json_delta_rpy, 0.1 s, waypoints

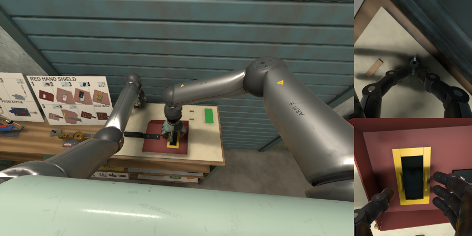R 462 50 71, 1 1 -100, -2 100 1, 61, tips 0 -39 145, 23 39 146, 0 39 147, -23 39 146. L 671 298 33, 5 11 -99, 65 -76 -5, 13, tips 0 16 145, 23 -103 129, 0 -14 147, -23 -102 129. Base. Head 4 57. Camera 126 7 770, 53 4 -84, 8 -100 0

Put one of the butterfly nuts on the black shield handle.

{"right": {"position": {"x": -0.1, "y": -0.6, "z": 0.0}, "rotation": {"roll": 0.1, "pitch": -0.1, "yaw": -0.5}, "grip": 0.49, "index": {"index_x": 0.0, "index_y": 0.3, "index_z": 0.0}, "middle": {"middle_x": 0.0, "middle_y": -0.5, "middle_z": -0.1}, "ring": {"ring_x": 0.0, "ring_y": -0.9, "ring_z": 0.0}}, "left": {"position": {"x": -1.0, "y": 0.0, "z": -5.0}, "rotation": {"roll": 0.0, "pitch": -0.1, "yaw": 0.0}, "thumb": {"thumb_x": 0.0, "thumb_y": 0.2, "thumb_z": 0.1}, "index": {"index_x": 0.0, "index_y": 0.5, "index_z": 0.5}, "middle": {"middle_x": 0.0, "middle_y": -0.2, "middle_z": 0.2}, "ring": {"ring_x": 0.0, "ring_y": 0.0, "ring_z": 0.8}}, "base": {"forward": 0.0, "left": -0.3, "turn_left": 0.0}, "head": {"pan": -0.1, "tilt": 0.0}}
